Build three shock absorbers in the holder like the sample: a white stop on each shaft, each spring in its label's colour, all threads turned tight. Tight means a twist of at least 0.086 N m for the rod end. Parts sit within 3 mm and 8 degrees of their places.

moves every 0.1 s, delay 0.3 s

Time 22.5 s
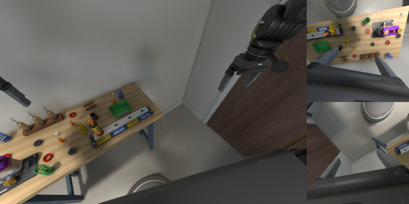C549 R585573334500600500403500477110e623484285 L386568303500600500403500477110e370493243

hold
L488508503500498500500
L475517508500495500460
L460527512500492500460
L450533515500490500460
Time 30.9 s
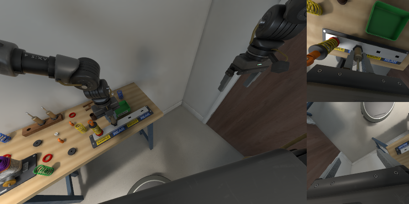C549 R585573334500600500403500477110e622485285 L449625328500600500580500560023e404521302

L500505500
L500505499
L500505499
L500504499
L500505500
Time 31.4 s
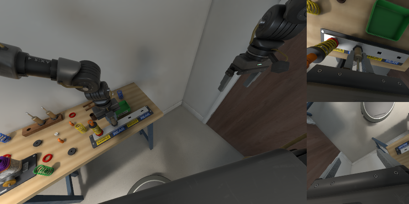C549 R585573334500600500403500477110e622485285 L449627328500600500580500560023e404523303

L500505500
L500504500
hold
hold
hold
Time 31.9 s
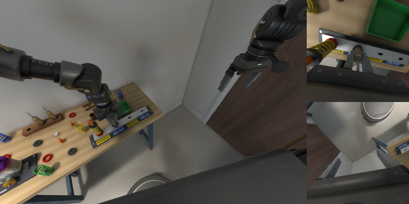C549 R585573334500600500403500477110e623485285 L449630328500600500580500560023e404525303

L500500499500500500512
hold
hold
hold
hold
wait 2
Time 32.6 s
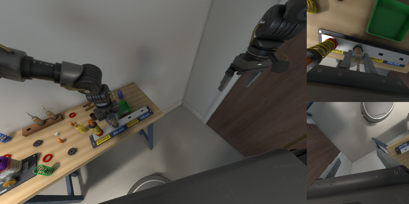C549 R585573334500600500403500477110e623485285 L449630328500600500580500560035e404525304

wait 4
L499500500
hold
hold
hold
L500485500500500500511
L500470500
L498453500501500500500
L493448499e494462480
L479456499502500501500
L463471499503500503500
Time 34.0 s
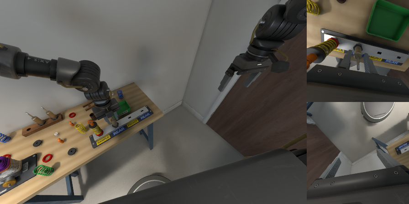C549 R585573334500600500403500477110e623485285 L449625328500600500580500560043e403521302

L446486498504500504500
L436495499505500504500
L430500498506499505500e453508470
L431500498506499505500
L431500497506500505500
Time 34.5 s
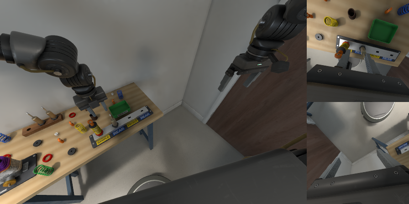C549 R585573334500600500403500477110e622485285 L436607327497600504580500560046e394508291

L431499498506500505500e457516463
L430499498507500505500e459519462
L430499498506500505500
L430499498506500505500
L431499499506499506500
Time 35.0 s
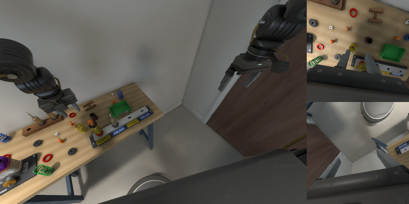C549 R585573334500600500403500477110e622485285 L398607326489598515580499560046e368515271

L432498499507499506500e475520464
L434498499506500505500e478521466
L440500498506500504500e482520470
L448501498505500504500e486520477
L462505499504500503500e490518484
